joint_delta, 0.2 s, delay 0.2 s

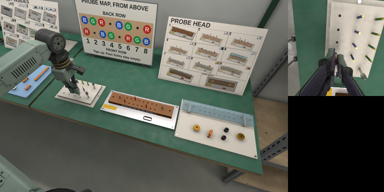R joints -85 101 87 94 79 93 75, 654 324 70, 0 0 -100, 100 9 0, 4. Torso joints 585. Base. Camera 280 -122 621, 60 20 -77, 30 -95 -1

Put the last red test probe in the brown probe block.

R527536466534458522429496 B500500500
